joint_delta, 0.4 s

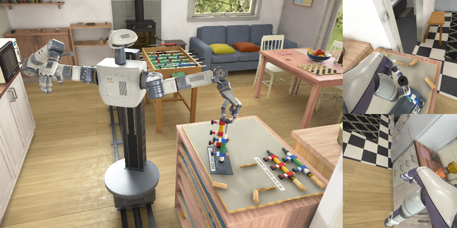R joints 116 73 -63 133 -81 104 -119, 360 -270 355, 0 0 -100, 100 0 0, 96, tips 15 -12 123, 21 106 124, 4 106 125, -13 107 122, -28 104 102. L joints 106 11 75 93 -67 -83 -30, 434 675 312, 37 -15 -92, -37 -93 0, 11, tips 16 -27 124, 15 -64 125, 7 -44 68, -10 -41 61, -21 -40 55. Torso joints 643. Base. Camera 1519 592 932, -86 -15 -49, -19 98 2

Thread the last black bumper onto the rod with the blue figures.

L451476548551536558511489t501495499i500504499m500500500r500500501l500500500 B500500500
